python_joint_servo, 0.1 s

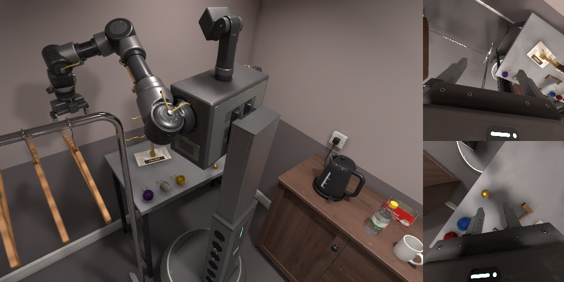R joints 61 37 -119 138 -70 -48 54, 211 -243 121, -3 5 -100, 74 67 1, 42. L joints 118 -21 120 100 67 22 -167, 535 337 412, 0 0 -100, 0 -100 0, 110. Torso joints 903. Base. Camera -407 685 1038, 45 -66 -60, -77 -63 10
right.servo_j([1.072, 0.639, -2.081, 2.405, -1.220, -0.839, 0.950])
right.gripper.move(0.042)
left.servo_j([2.060, -0.365, 2.092, 1.752, 1.161, 0.389, -2.918])
left.gripper.move(0.110)
torso.move(0.903)
base.move(0.000, 0.000, 0.000)

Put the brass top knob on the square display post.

right.servo_j([1.049, 0.537, -2.212, 2.414, -1.270, -0.965, 1.057])
left.servo_j([2.061, -0.364, 2.092, 1.750, 1.161, 0.391, -2.917])
